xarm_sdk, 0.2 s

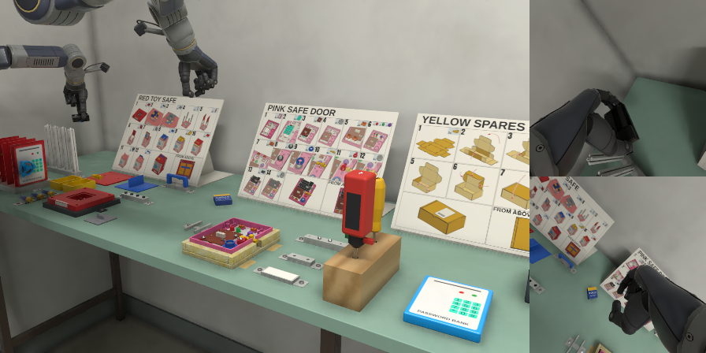R 424 -242 306, 0 0 -100, 99 17 0, 5, tips 17 33 106, 18 61 108, 6 43 74, -10 40 66, -22 39 59. L 578 479 198, 0 0 -100, -51 -86 -1, 76, tips 15 -4 124, 24 -94 125, 7 -94 125, -10 -43 55, -22 -41 51. Base. Camera -445 -1069 428, 79 56 -27, 58 -82 -1
right.set_servo_cartesian([423.5, -242.1, 305.6, 180.0, 0.0, 99.9])
right.set_gripper_position(41)
right.move_thumb(17.3, 32.6, 106.2)
right.move_index(17.9, 61.4, 107.6)
right.move_middle(6.2, 43.2, 73.7)
right.move_ring(-9.5, 40.2, 65.6)
right.move_little(-21.5, 39.4, 59.5)
left.set_servo_cartesian([578.5, 479.0, 197.9, -179.7, -0.1, -30.5])
left.set_gripper_position(670)
left.move_thumb(14.7, -3.6, 124.4)
left.move_index(24.2, -94.2, 125.5)
left.move_middle(6.6, -94.4, 125.1)
left.move_ring(-10.0, -43.1, 55.5)
left.move_little(-21.9, -41.3, 50.8)
base.move(0.0, 0.0, 0.0)

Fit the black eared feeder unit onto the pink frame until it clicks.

right.set_servo_cartesian([423.5, -242.4, 305.5, 179.9, 0.0, 99.9])
right.set_gripper_position(39)
right.move_thumb(17.4, 32.1, 105.9)
right.move_index(18.2, 61.8, 107.3)
right.move_middle(6.1, 43.2, 73.5)
right.move_ring(-9.6, 40.3, 65.2)
right.move_little(-21.4, 39.4, 59.6)
left.set_servo_cartesian([561.0, 452.4, 224.8, -180.0, 0.1, -36.5])
left.set_gripper_position(541)
left.move_thumb(16.9, -42.4, 118.3)
left.move_index(22.8, -74.0, 125.5)
left.move_middle(6.1, -75.1, 123.1)
left.move_ring(-10.2, -43.4, 55.3)
left.move_little(-21.5, -41.3, 50.8)
base.move(0.1, 0.1, 0.0)
